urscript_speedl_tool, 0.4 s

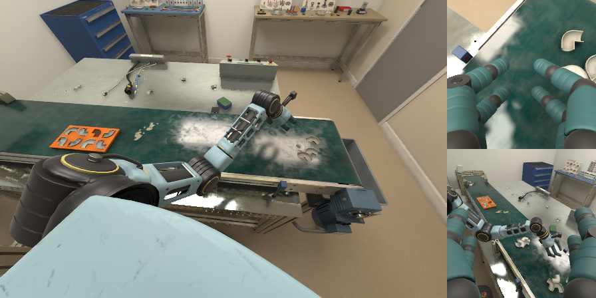R 342 27 92, -76 16 64, 63 -9 77, 112, tips 19 -66 131, 19 66 131, -19 66 131, -19 -66 131. L 267 462 472, 61 71 35, 50 0 -86, 26, tips 19 21 131, 19 -21 131, -19 -21 131, -19 21 131. Base. Head 30 55. Camera 559, 0 82 57, 100 0 0

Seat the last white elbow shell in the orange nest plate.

speedl(in_tool([0.000, 0.000, 0.000, 0.00, 0.00, 0.00]), a=5) # right
rq_move(0) # right
set_thumb([0.000, 0.000, 0.000]) # right
set_index([0.000, 0.000, 0.000]) # right
set_middle([0.000, 0.000, 0.000]) # right
set_ring([0.000, 0.000, 0.000]) # right
speedl(in_tool([0.045, 0.035, 0.045, -0.14, 0.00, 0.13]), a=5) # left
rq_move(196) # left
set_thumb([0.000, 0.000, 0.000]) # left
set_index([0.000, 0.000, 0.000]) # left
set_middle([0.000, 0.000, 0.000]) # left
set_ring([0.000, 0.000, 0.000]) # left
set_base([0.000, 0.000, 0.000])
set_head([0.00, 0.00])
